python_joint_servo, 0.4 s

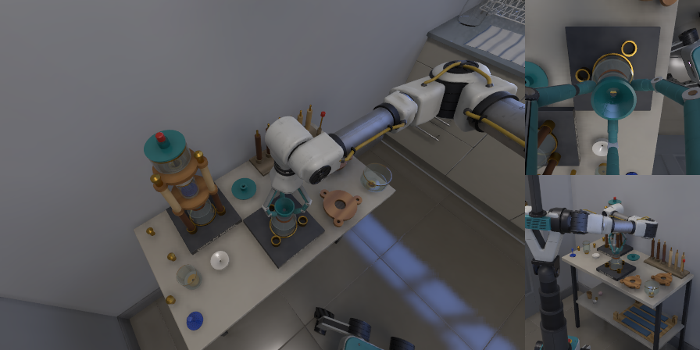R joints 63 61 -76 118 74 -87 -64, 497 -291 161, 0 1 -100, -50 87 0, 53, tips 0 -31 199, 29 17 199, -29 17 199. Torso joints 422. Base. Camera 395 33 835, 26 -50 -83, -92 -40 -4
arm.servo_j([1.105, 1.073, -1.327, 2.065, 1.289, -1.518, -1.123])
arm.gripper.move(0.053)
arm.move_thumb(0.000, -0.031, 0.199)
arm.move_index(0.029, 0.017, 0.199)
arm.move_middle(-0.029, 0.017, 0.199)
torso.move(0.422)
base.move(0.000, 0.000, 0.000)

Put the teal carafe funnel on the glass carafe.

arm.servo_j([1.096, 1.070, -1.332, 2.059, 1.278, -1.511, -1.124])
arm.gripper.move(0.038)
arm.move_thumb(0.000, -0.019, 0.197)
arm.move_index(0.010, 0.006, 0.194)
arm.move_middle(-0.011, 0.007, 0.195)
